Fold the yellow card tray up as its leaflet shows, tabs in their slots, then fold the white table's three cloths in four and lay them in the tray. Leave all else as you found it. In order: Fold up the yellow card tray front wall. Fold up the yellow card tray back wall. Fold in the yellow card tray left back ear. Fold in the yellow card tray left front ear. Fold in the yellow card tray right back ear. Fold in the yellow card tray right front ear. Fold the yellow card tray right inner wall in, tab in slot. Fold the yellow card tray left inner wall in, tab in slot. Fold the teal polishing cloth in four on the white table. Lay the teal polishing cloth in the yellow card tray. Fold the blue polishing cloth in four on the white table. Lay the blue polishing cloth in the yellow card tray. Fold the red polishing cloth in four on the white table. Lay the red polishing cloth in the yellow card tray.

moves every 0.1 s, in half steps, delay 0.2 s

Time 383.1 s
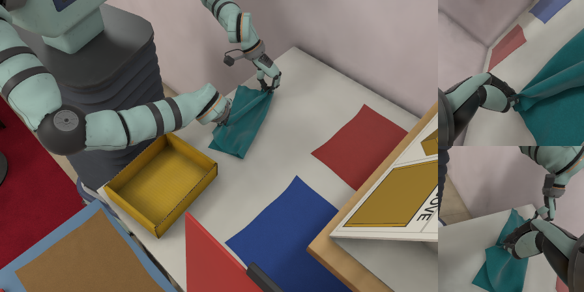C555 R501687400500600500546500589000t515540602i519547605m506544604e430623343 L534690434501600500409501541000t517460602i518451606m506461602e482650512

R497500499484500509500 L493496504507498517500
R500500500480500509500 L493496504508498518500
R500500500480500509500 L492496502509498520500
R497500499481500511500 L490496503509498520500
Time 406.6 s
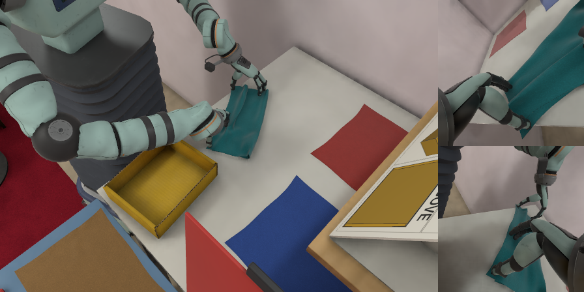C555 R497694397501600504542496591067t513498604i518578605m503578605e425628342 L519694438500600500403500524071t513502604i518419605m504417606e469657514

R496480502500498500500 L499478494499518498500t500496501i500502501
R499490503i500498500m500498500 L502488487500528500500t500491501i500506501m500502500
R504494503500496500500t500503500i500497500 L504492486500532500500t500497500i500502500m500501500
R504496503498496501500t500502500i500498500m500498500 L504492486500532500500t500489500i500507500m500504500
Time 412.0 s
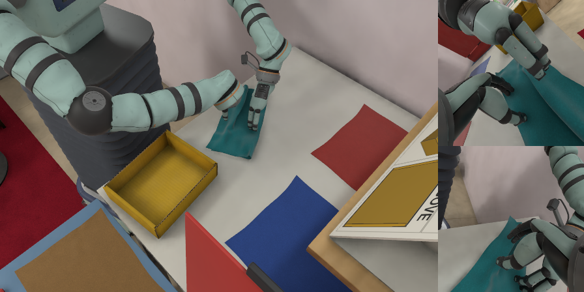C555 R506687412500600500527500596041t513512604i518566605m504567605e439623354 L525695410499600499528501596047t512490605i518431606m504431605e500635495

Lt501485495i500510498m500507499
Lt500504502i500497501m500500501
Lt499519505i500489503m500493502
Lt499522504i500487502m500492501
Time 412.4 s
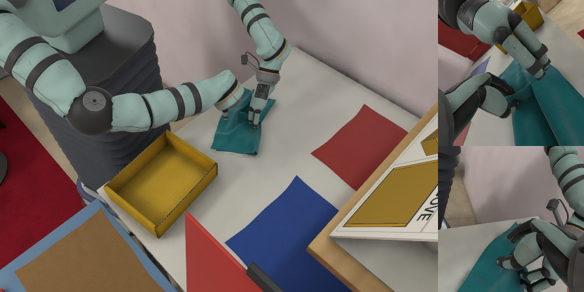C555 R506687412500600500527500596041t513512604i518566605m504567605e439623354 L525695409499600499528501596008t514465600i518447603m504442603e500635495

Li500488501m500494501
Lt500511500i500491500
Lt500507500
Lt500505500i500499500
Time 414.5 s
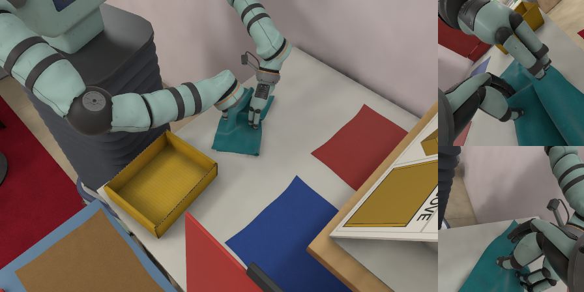C555 R506687412500600500527500596041t513512604i518566605m504567605e439623354 L525695409499600499528501596030t513482604i518439605m504440605e500635494

Lt501482496i499511497m500506498
Lt503470490i499518494m500510497
Lt504468486i499520493m500511496
Lt503477489i500516494m500510497
Lt502486494i500512496m500506499
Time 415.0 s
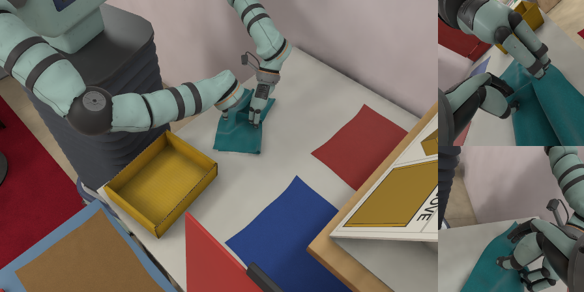C555 R506687412500600500527500596041t513512604i518566605m504567605e439623354 L525695410499600499528501596003t514464600i517451602m504447603e500635494

Lt501492497i499508498m500503500
Lt500497499i498505499m500502500
Lt500499501i499504500m500502501
Lt500502502i500502500m500501501
Lt500503502
Li500501500
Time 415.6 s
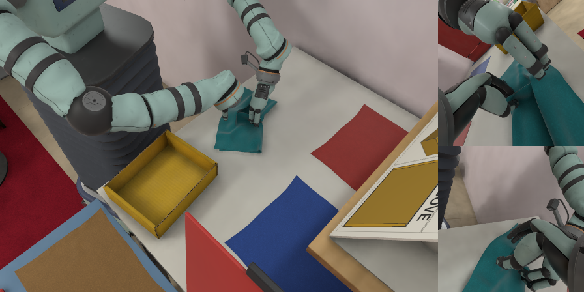C555 R506687412500600500527500596041t513512604i518566605m504567605e439623354 L525695409499600499528501596002t514465601i517451604m503450604e500635495

Lt499502501i500500501
Rt500499500i500501500m500501500 Lt499503501i500499501
R496500502500502500500
R498504505500504500500i500502500 Lm500500501
R499506507502504499500t500498500i500502500m500502500
R499506507502504499500
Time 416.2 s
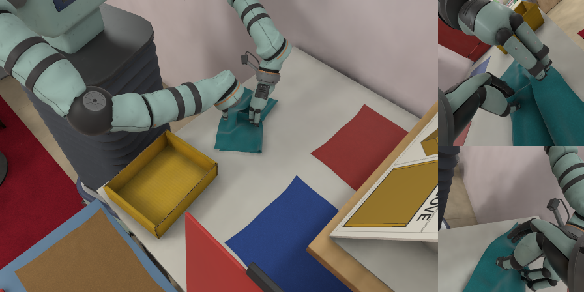C555 R506688412500600500528500596043t513512604i518567605m504567605e439623354 L525695409499600499528501596006t513469604i517451605m503450604e500635494

R499506507502506499500t500498500i500502500m500502500
R499506507
R499506507500504500500t500498500i500502500m500502500
R499506507500506500500 Lt500501500
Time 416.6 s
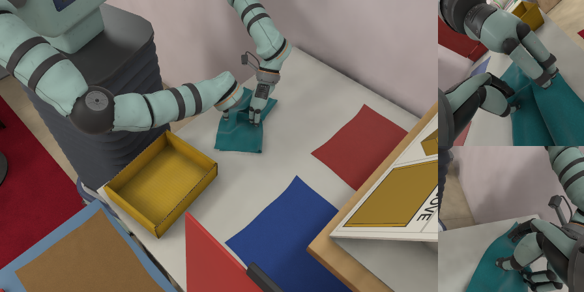C555 R507690414500600501532499595047t513510604i518569605m503569605e439625356 L525695409499600499528501596006t513470604i517451605m503451605e500635495

hold
hold
R496498500501500497500
hold
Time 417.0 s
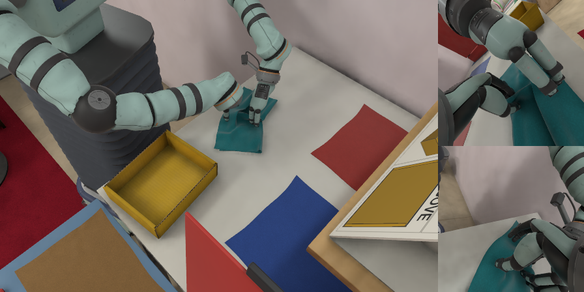C555 R507691415500600501534499594049t513508604i518570605m503571605e439626357 L525695409499600499528501596007t513470604i517451605m503451605e500635495

hold
R496498497
R496502497
R496504500 Lt500501501
R496504500
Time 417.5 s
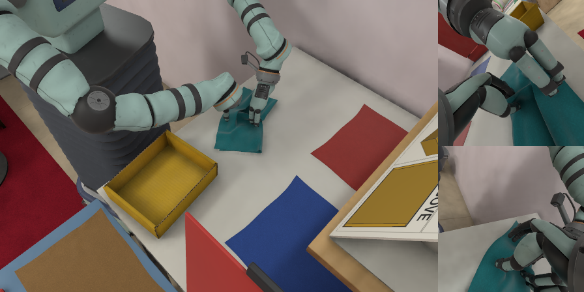C555 R507692415501600502534498594050t513508604i518570605m503571605e439626357 L525695409499600499528501596007t513470604i517451605m503451605e500635495

R496504500502500499500
R496502500
R496502500
R495504498
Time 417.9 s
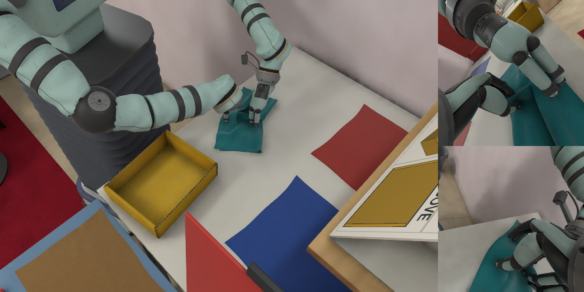C555 R507693415501600502534498594050t513508604i518570605m503571605e439627358 L525695409499600499528501596007t513470604i517450605m503451605e500635494

R495504498
R497504499
hold
hold
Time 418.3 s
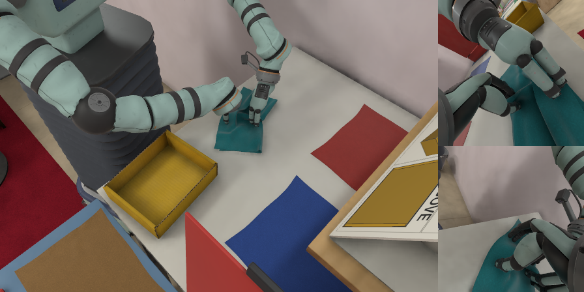C555 R507694415501600503534497594050t513508604i518570605m503571605e438628358 L525695409499600499528501596007t513470604i517450605m503451605e500635494

Rt500502500i500499500
Rt500506500i500497500m500499500
Rt501515499i500492499m500496499
Rt501522497i500487499m500493499
Ri500489499m500493499
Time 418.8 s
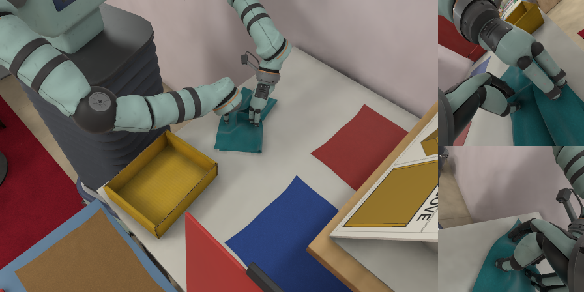C555 R507695415501600502534498594047t513510604i518569605m503570605e439628359 L525695409499600499528501596007t513470604i517450605m503451605e500635494

Ri500492499m500493500
Rt500502500m500495500
Rt499498501i500499500
Rt499494502i500502501m500500501
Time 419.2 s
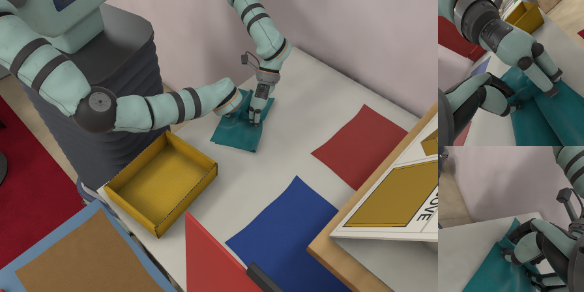C555 R507695415501600503534497594017t514529601i518556604m504562604e439628359 L525695409499600499528501596007t513470604i517450605m503451605e500635494

Rt499489502i500506501m500503501
Rt499487502i500508501m500504501
Rt500488501i500508500m500504500
Rt500490501i500505500
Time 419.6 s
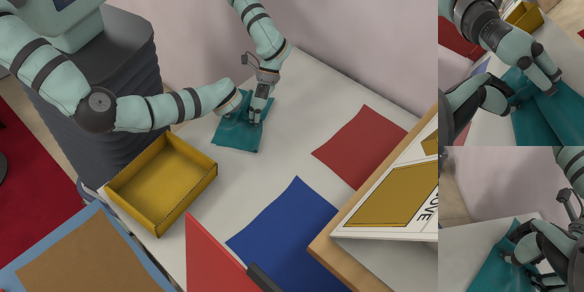C555 R507695415501600503534497594025t513523603i518559605m503562605e438628359 L525695409499600499528501596007t513470604i517450605m503451605e500635494

Ri500502500m500501500
Rt500494500
Rt500500501i500497500m500498500
Rt501509499i500496500
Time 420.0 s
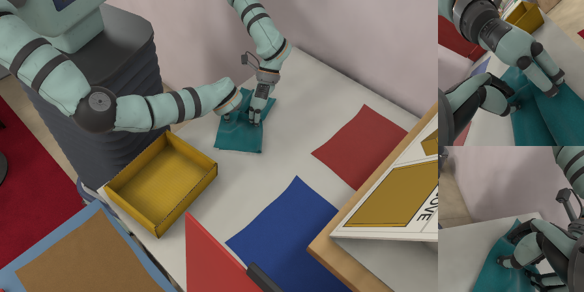C555 R507695415501600502534497594039t513513604i518565605m503565605e439628359 L525695409499600499528501596007t513470604i517450605m503451605e500635494

Rt502523495i499488498m500494498
Rt503534489i499481495m500490497
Rt503529488i499481494m500489497
Rt501513495i500490497m500492499
Rt500505499i500494499m500497500
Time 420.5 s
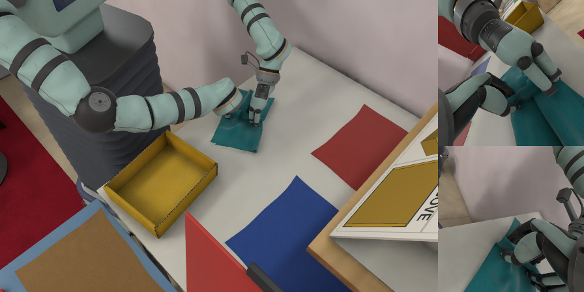C555 R507695415501600502534497594011t514532601i517553603m503559603e439628359 L525695409499600499528501596007t513470604i517450605m503451605e500635494

Rt500499501i500498500m500500501
Rt499489504i501503502m500503502
Rt498483505i501507502m500505502
Rt498484504i501507502
Rt499490502i500506501
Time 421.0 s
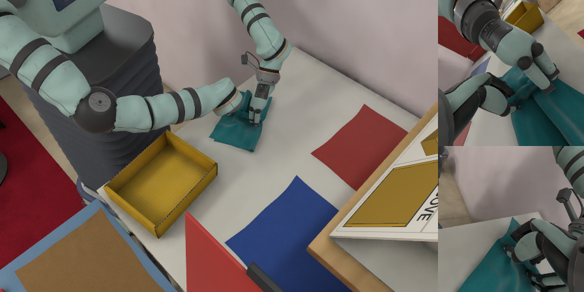C555 R507695415501600503534497594005t514535601i517552604m503554604e438628359 L525695409499600499528501596007t513470604i517450605m503451605e500635494

Rt500493501i500504500
Ri500503500
Rt500498500i500500501m500499500
Rt500503500i500499500
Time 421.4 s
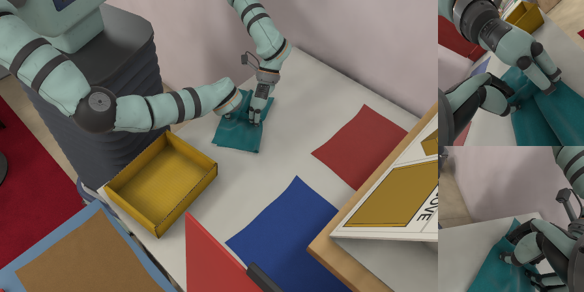C555 R507695415501600503534497594024t512521604i518559605m503558605e439628359 L525695409499600499528501596007t513470604i517450605m503451605e500635494

Rt501512497i500492498m500496499
Rt502521494i499487496m500494498
Rt502521493i499487496m500493498
Rt501510497i500494499m500496499
Rt500502500i500499500
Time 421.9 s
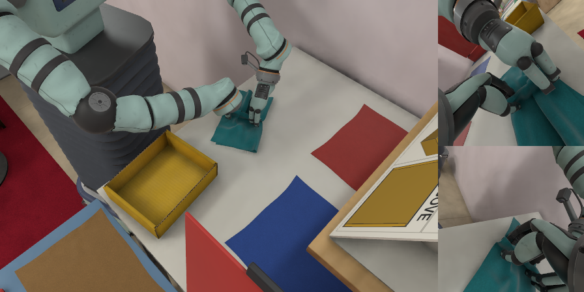C555 R507695415501600502534497594010t513531602i518553604m503555604e438628359 L525695409499600499528501596007t513470604i517450605m503451605e500635494

Rt500499501i500500501m500499500
Rt500498502i500501501m500500501
Rt500496502i500501501
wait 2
Rm500499500
Rt499498500
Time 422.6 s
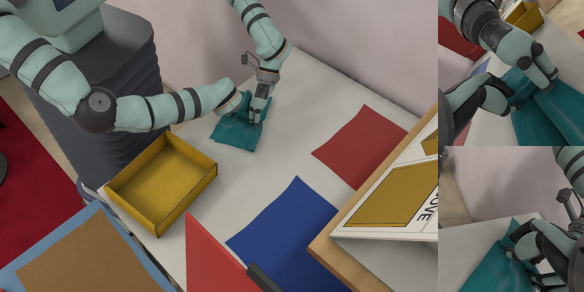C555 R507695415501600503534497594007t513532603i517551605m503552605e438628359 L525695409499600499528501596007t513470604i517450605m503451605e500635494

Rt499496501i500502501m500501501 Lt500502500i500498500m500498500
Rt499494501 Lt500504500i500497500m500496500
Rt500494501i500502500m500502500 Lt500505500i500496500m500496500
Rt500494501i501502500m500502500 Lm500496500
Rt500495501i501502500 Lt500504500
Rt500502500i500499500m500499500 Lt500501500m500499500
Rt501515495i499491497m500494498 Lt501488497i500507498m500505499
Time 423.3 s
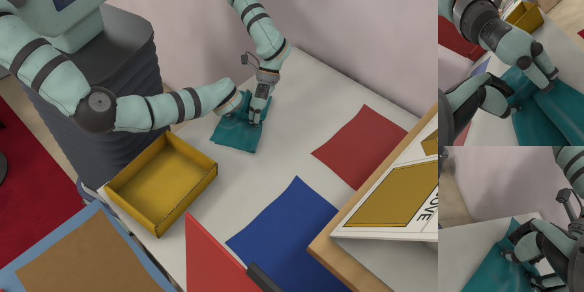C555 R507695415501600503534497594013t513527604i517553605m503553605e439628358 L525695409499600499528501596014t513473604i517447605m503447605e500635494

Rt503527488i499483493m500490496 Lt503474490i500516495m501510497
Rt504529485i499481491m501489495 Lt505465480i499523489m501513494
Rt503521489i500486494m501493497 Lt504473484i499518491
Rt504528484i498481491m501491496 Lt504472482i498520490m500510495
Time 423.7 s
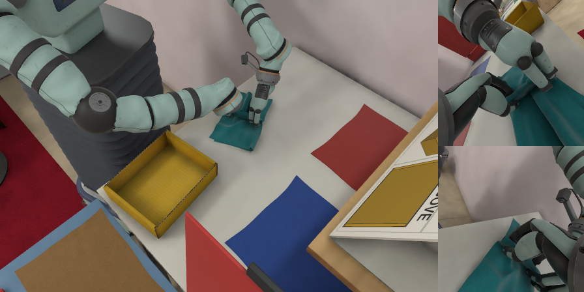C555 R507695415501600503534497594002t513534602i518548603m503549604e438628359 L525695409499600499528501596001t513465602i518452604m504451604e500635494

Rt504529482i496481490m500490495 Lt504471482
Rt504530481i496479489m500489495 Li498521490m500510496
Ri498478489 Lt504470481i498522489
R495494498m500488495 L496494500m500511495
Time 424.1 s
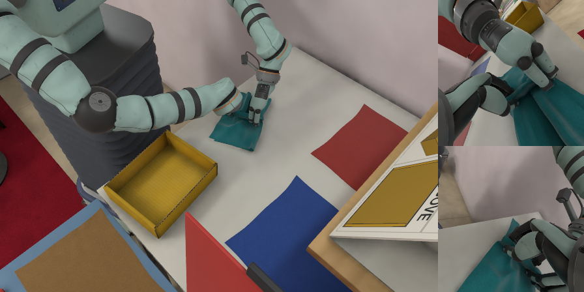C555 R507695415501600502534497594000t513536602i518548604m504549604e439628359 L525695410499600499528501596000t514464602i518451604m504452603e500635494

R496488500t505530481 L496490500t505469481
R496486500i498477488 L497486499i498523488m501511494
R496484500t505531480m501488494 L497484499
R496480500 L496480500t505469480m501512495
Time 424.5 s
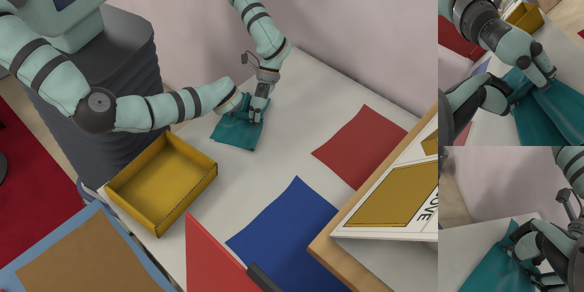C555 R507694415501600503534497594000t513535602i518548604m503548604e438628358 L525694410499600499528501596000t513464602i518451604m503453604e500635495

R495474498t505532480i498477488 L496474500i498524488
R495470498 L496470502m499512494
R496470497 L496470500t504468480
R496470497i498476487 L497470499i498524487
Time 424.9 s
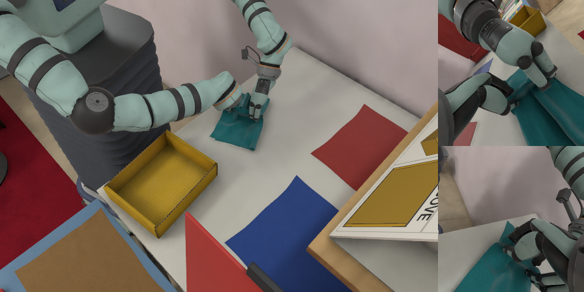C555 R507689415501600502534497594000t513535602i518548604m503548604e439626356 L525689410500600499528501596000t514464602i518451604m505453604e501633496

R495468498 L497468499t505468479m499512494
R495474498m501487494 L496474500
L496486500t504467479
Li498525487
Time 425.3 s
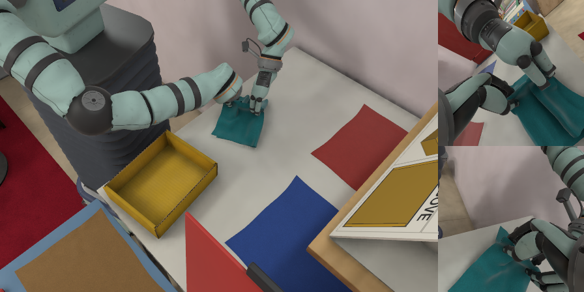C555 R507683415501600502534497594000t513535602i518548605m503548604e439622353 L525683410500600499528501596000t514464603i518451605m505453605e503630497

Rt505533479
hold
Lm500513493
hold
R497488499 L496490500
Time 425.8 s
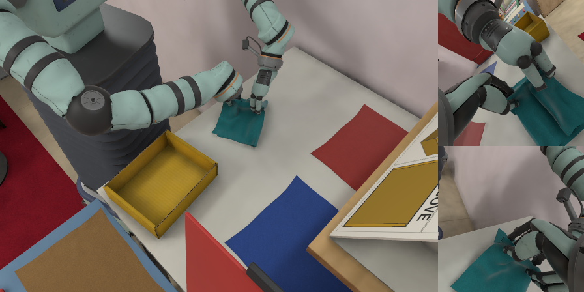C555 R507683415501600503534497594000t513535603i518548605m500547605e439622353 L525682410499600499528501596000t513464603i517451605m504454605e504630498

R497476499 L496476500
R496468500498502501500 L497466499
R496464500 L497464499
R496464500498500501500 L495464498502502499500
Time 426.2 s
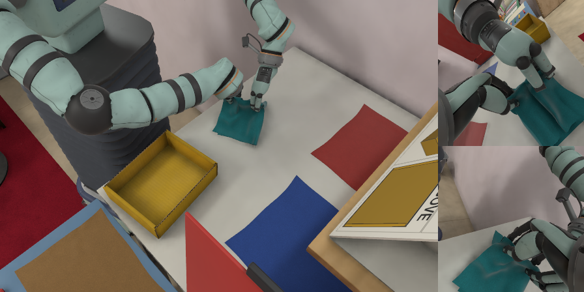C555 R507679415501600502535497594000t513535603i518548605m500547605e439621352 L525679410499600499528501596000t514465603i517451605m505454605e504629498

R496466500498500501500 L495466498
R497464499498502501500 L497464499
R496464500498502501500 L497464499502502499500
R492466498498502501500e512476500 L493466495502504499500
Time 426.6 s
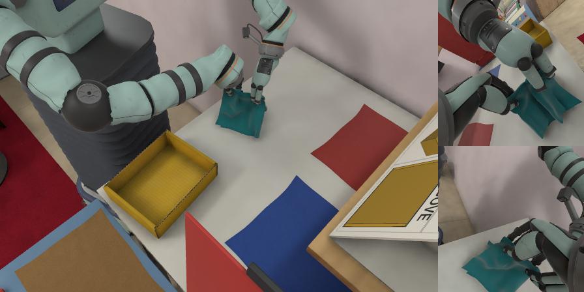C555 R507672415500600501535499594000t513535603i518548605m500547605e441616350 L525672409500600499529501596000t514465603i517451605m505454605e506625499

R488470491500506500500e505476493 L486468487500506500500
R485472485500508500500 L481472483500508500500
R482472485500510500500 L480472481500510500500
R483472486500510500500 L482470480500510500500
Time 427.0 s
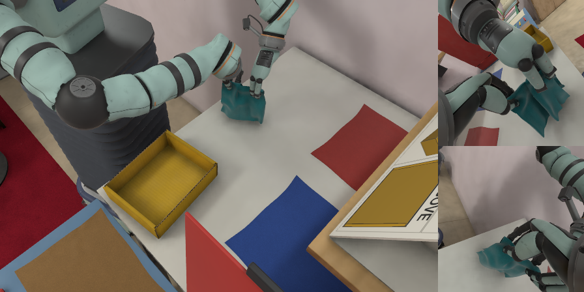C555 R506665414500600500538500592000t513535603i518548605m500547605e441610347 L523665408500600500532500595000t514465603i517451605m505454605e508622498

R484472488500508500500 L483472482500508500500
R482474485500508500500 L479474479500508500500
R480480481500510500500 L478480476500510500500
R479484479500510500500t506533479 L477484474500510500500
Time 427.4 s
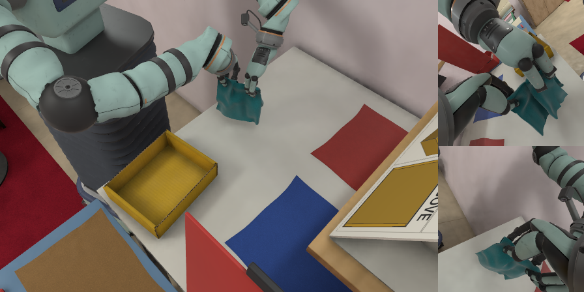C555 R503660411500600500545500589000t513535603i518548605m500547605e438606342 L520660404500600500538500592000t514465603i517451605m505454605e510619494

R479486478500508500500 L476486472500508500500
R479486478500508500500 L478486473502508499500
R479486478501510502500 L477486474500510500500
R484490484 L480486481
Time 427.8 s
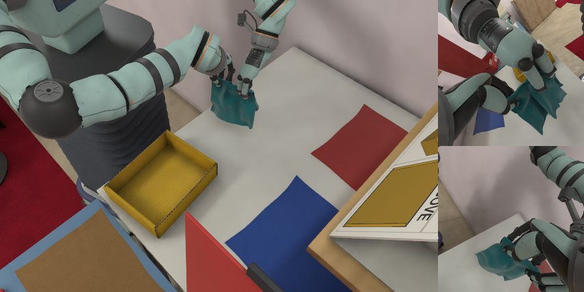C555 R499656406500600500551500586000t513535603i518548605m500547605e434603337 L516656398500600500545500589000t514465603i517451605m505454605e510617488

R490494494500502500500 L488492491500502500500
hold
hold
hold
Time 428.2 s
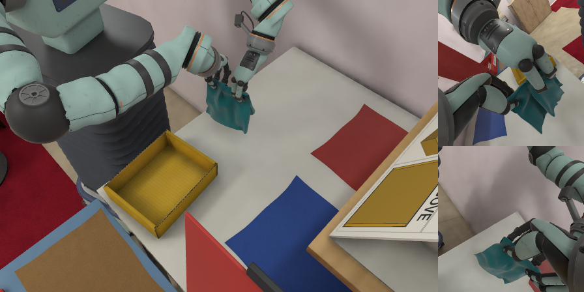C555 R497655403500600500554500584000t513535603i518548605m500547605e431601333 L513655394500600500548500588000t514465603i517451605m506454605e510616484

hold
R496498497
hold
R496498502 L496498502
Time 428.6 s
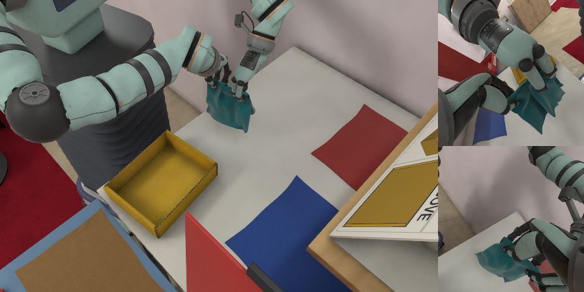C555 R497655403500600500554500584000t513535603i518548605m500547605e431601333 L513655394500600500548500588000t514465603i517451605m506454605e510616484

R497498506 L498498508 B501500498
R495498512500498500500 L499498514500498500500 B503499494
R496498518500496500500 L497498520500496500500 B504498491
R498500524500496500500 L499500526502496499500 B505497488
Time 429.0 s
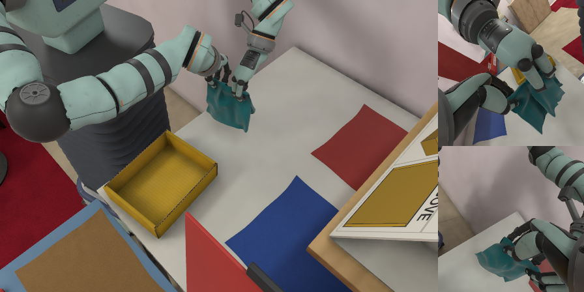C555 R497655404500600500554500584000t513535603i518548605m500547605e431601334 L513655395500600500548500587000t514465603i517451605m506454605e510616485

R496500530500494500500 L498498533502494499500 B507497485
R497498534499494498500 L499498538500492500500 B508497483
R498498539502492499500 L501498544500492500500 B508496481
R496498543502492499500 L499498548500494500500 B509495480
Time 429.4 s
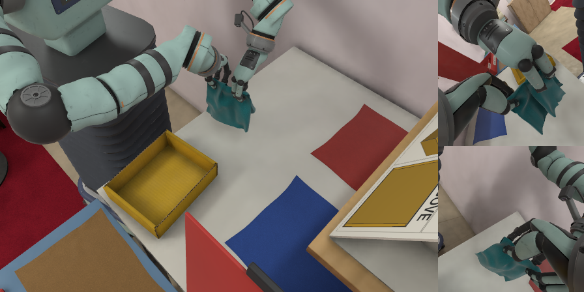C555 R497655404499600500554501584000t513535603i518548605m500547605e432601333 L513655395500600500548500588000t514465603i517451605m506454605e514616485

R495498544500492500500 L497498547501492502500 B510496479
R497498545500492500500 L501498548501492502500 B510496478
R499498544500492500500 L502498549500492500500 B509495478
R497498544500492500500 L501500549502492499500 B509495479
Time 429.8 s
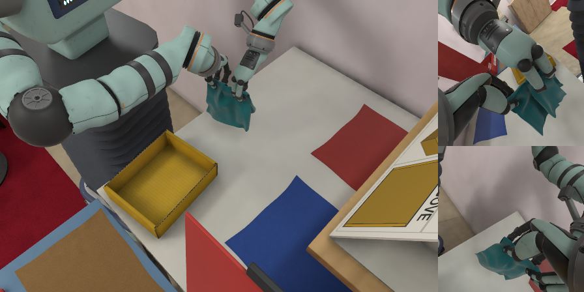C555 R497655404500600500554500584000t513535603i518548605m500547605e432602333 L513654395500600499548501588000t514465603i517451605m506454605e519617486

R495496541502492499500 L499498546502492499500 B509496481
R498496537502492499500 L499498541501492502500 B508496482
R499498534500494500500 L499498537501494502500 B507497484
R497498528499496498500 L500498531500496500500 B506497486
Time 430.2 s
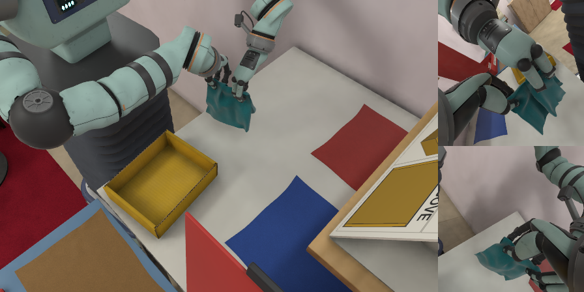C555 R497655403500600500554500584000t513535603i518548605m500547605e433602332 L513655395501600499548500588000t514465603i517451605m506454605e524616487

R496498524499496498500 L500498526500496500500 B505498489
R496498517500496500500 L499498517 B504499492
R497498508 L498496510 B502499495
R497496503
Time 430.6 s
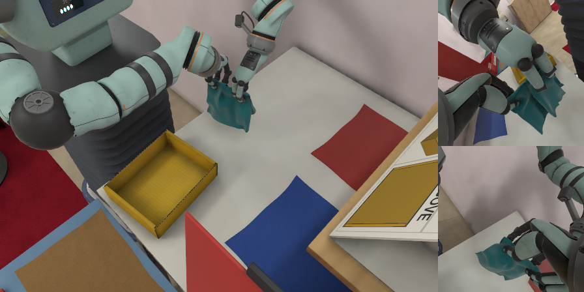C555 R497655403500600500554500584000t513535603i518548605m500547605e433603332 L513655394500600499548500588000t514465603i517451605m506454605e527614486

R496496501 L496498501
hold
hold
hold
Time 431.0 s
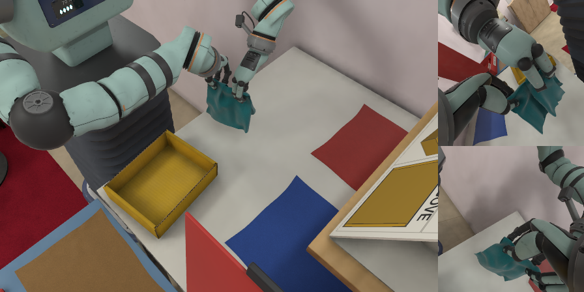C555 R497655403500600500555500584000t513535603i518548605m500547605e433603332 L513655394500600500549500587000t514465603i517451605m506454605e527614486

hold
hold
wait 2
R478490487495504504500 L477490486494502502500
R459484472490506506500 L457484469490506506500
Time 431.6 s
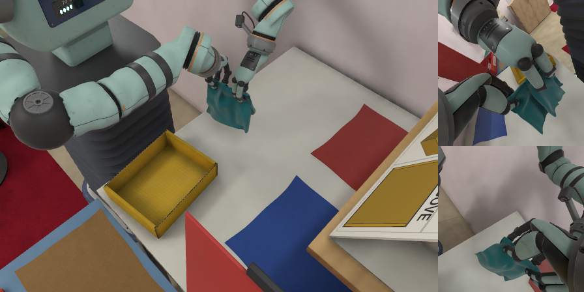C555 R497655403500600500555500584000t513535603i518548605m500547605e433603332 L513655394500600500549500587000t514465603i517451605m506454605e527614486

R453482467488506508500i498476487 L450480461488508508500
R453482467487506509500 L450480461487508509500
R455482467487508509500 L451482463487506509500
R455482467488508511500 L451484463487506506500
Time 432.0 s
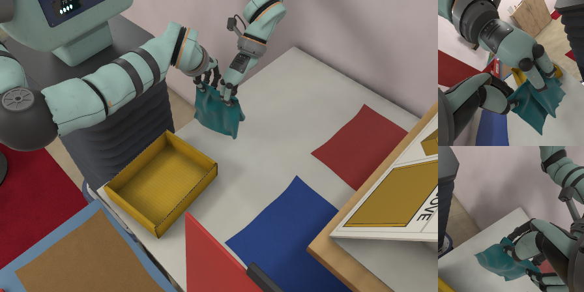C555 R489652397495600493558509581000t512535603i518548605m500547605e430598328 L505652388495600492552509585000t514464603i517451605m506454605e527617482

R457486466488506511500 L454488463488506508500
R459494462489504509500 L457494460488504508500
R462498459489504509500 L460496458488504508500
R462498459489504509500 L462498456488504508500
